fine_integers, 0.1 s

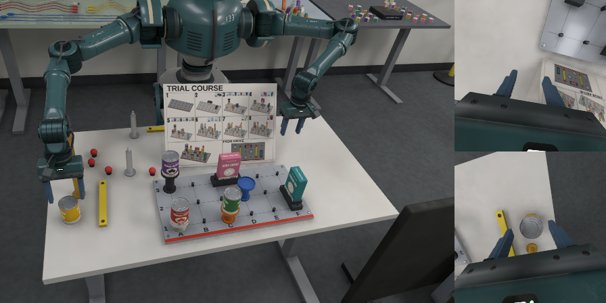R 550 -520 99, 21 0 -98, 0 -100 0, 72. L 402 254 140, -1 0 -100, 1 -100 0, 52. Base. Camera 1332 -382 934, -70 30 -65, 29 95 12
55007,-51973,9914,-31212,70,-3261,7174,40235,25448,14012,-31397,-197,95,5235,0,0,0

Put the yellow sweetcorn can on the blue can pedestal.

55007,-51972,7714,-31212,70,-3260,7174,40245,25444,14004,-31397,-198,99,5235,0,19,1
